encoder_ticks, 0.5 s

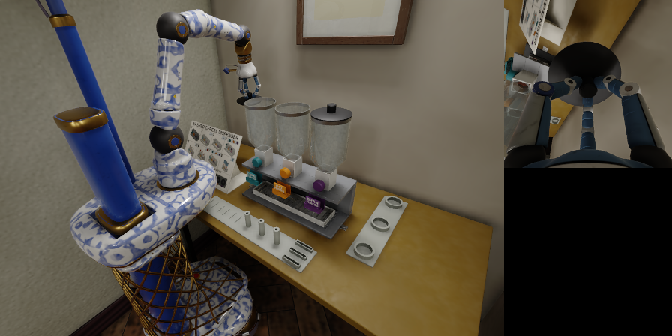R joints 6 14 6 91 3 67 3, 534 10 404, 14 7 -99, 99 -8 14, 21, tips 0 -19 146, 15 9 146, -17 9 146. Torso joints 579. Base. Camera -364 -742 716, 65 56 -52, 61 -78 -8
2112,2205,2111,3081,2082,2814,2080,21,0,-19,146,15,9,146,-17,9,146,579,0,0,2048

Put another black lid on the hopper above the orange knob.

2213,2154,2061,2985,2107,2976,1937,6,0,-3,139,-4,-2,134,3,-4,134,579,0,0,2048
